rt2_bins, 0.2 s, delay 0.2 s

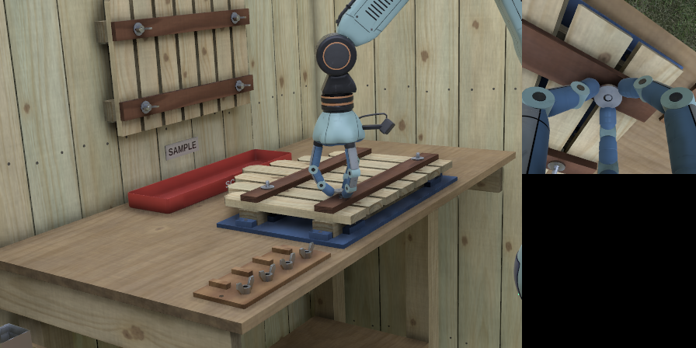R 340 144 83, -1 0 -100, 13 99 0, 23, tips 0 -19 146, 17 9 146, -18 9 146. Base. Camera -211 1445 467, 47 -85 -24, -88 -47 -6

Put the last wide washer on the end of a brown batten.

0 128 128 128 128 128 128 240 128 125 129 131 130 130 125 130 130 128 128 128
